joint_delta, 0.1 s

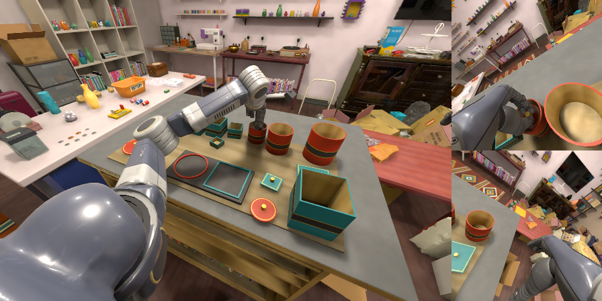R joints 23 103 -41 72 57 -114 35, 555 -152 255, 0 0 -100, 100 0 0, 96, tips 15 -12 123, 21 106 124, 4 106 125, -13 107 122, -28 104 102. L joints 41 89 -66 76 53 -86 50, 640 275 76, 5 -3 -100, -93 -36 -4, 3, tips 15 -39 124, 25 -54 126, 6 -59 125, -10 -43 56, -22 -41 51. Torso joints 416. Base. Head 36 40. Camera 103 50 427, 62 45 -64, 58 -81 0

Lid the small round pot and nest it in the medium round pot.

L500502501499501497499499t500501500i500498500m500499500r500500500l500500500 B500500500 E499500
